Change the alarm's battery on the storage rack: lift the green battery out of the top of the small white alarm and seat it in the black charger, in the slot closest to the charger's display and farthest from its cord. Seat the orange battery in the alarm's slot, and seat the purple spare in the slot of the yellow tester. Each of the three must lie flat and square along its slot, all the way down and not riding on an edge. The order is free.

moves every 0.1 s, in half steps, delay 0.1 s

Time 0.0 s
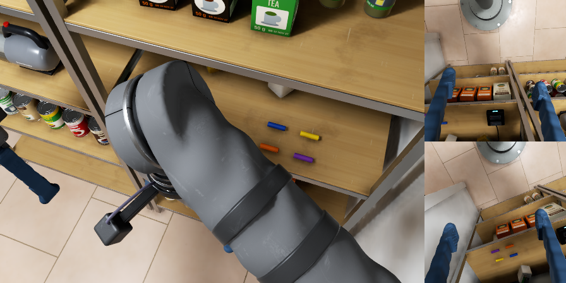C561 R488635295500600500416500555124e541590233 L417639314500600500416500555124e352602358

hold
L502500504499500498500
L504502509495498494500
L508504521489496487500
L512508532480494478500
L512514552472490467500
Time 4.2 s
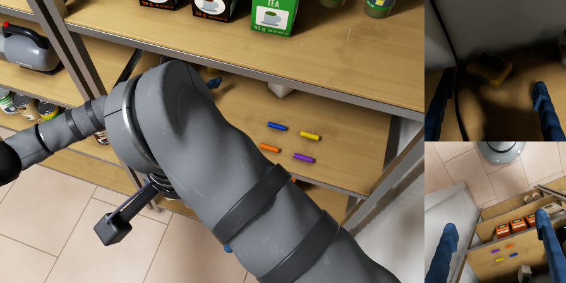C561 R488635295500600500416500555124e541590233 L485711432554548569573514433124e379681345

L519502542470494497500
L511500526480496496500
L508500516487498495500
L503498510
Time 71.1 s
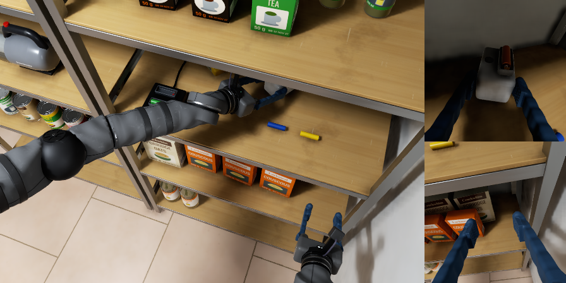C561 R562741331529550582594500466058e545670204 L534713414573539556561500421059e419663335

hold
hold
L498500501500500500523
hold
hold
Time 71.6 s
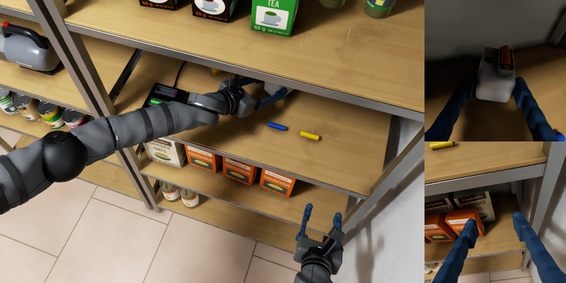C561 R562741331529550582594500466058e545670204 L534713414573539557561500421059e419663335

L500502500
hold
hold
L500500500
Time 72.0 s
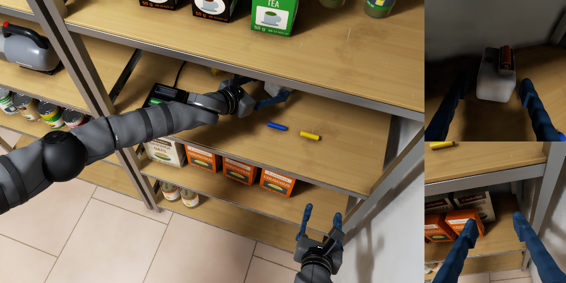C561 R562741331529550582594500466058e545670204 L534714414573539557561500421082e420663334

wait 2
L498496501
L496490497
L493480495
L488472486
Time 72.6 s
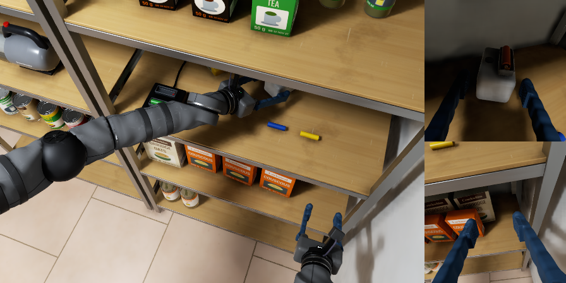C561 R562741331529550582594500467058e545670204 L534713414573539557561500421082e417664336

L477466467497502504500
L467468443495502507500
L455476418495502507500
L445486402496502504500
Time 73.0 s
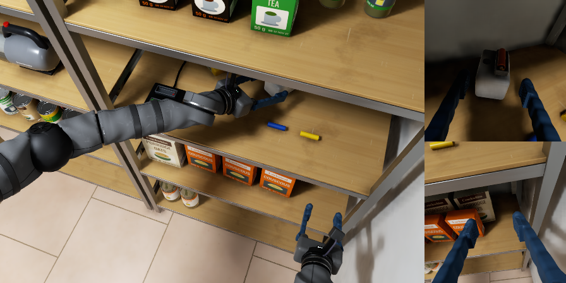C561 R562741331529549582594500467058e545670204 L530708409572542556561500421082e405666344

L441492404498502501500
L444490418501500497500
L454490438504500494500
L464490455504498494500
